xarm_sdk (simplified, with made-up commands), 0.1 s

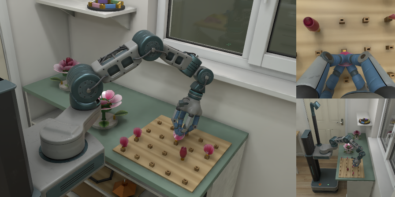R 527 -184 65, -36 11 -93, 71 68 -20, 3, tips 0 -9 157, 10 0 158, 0 13 157, -14 0 156. Base. Camera -416 -664 771, 73 51 -47, 59 -81 4
arm.set_servo_cartesian([527.0, -184.3, 64.9, -168.0, -18.6, 129.9])
arm.set_gripper_position(17)
arm.move_thumb(0.0, -8.9, 157.2)
arm.move_index(10.0, 0.0, 157.6)
arm.move_middle(0.0, 13.3, 157.1)
arm.move_ring(-14.0, 0.0, 156.4)
base.move(0.0, 0.0, 0.0)

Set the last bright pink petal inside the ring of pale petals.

arm.set_servo_cartesian([527.0, -184.3, 74.8, -167.9, -18.7, 129.9])
arm.set_gripper_position(0)
arm.move_thumb(0.0, 13.0, 143.3)
arm.move_index(-21.8, 0.0, 133.6)
arm.move_middle(0.0, -17.7, 136.1)
arm.move_ring(14.0, 0.0, 137.4)
base.move(0.2, 0.0, 0.0)
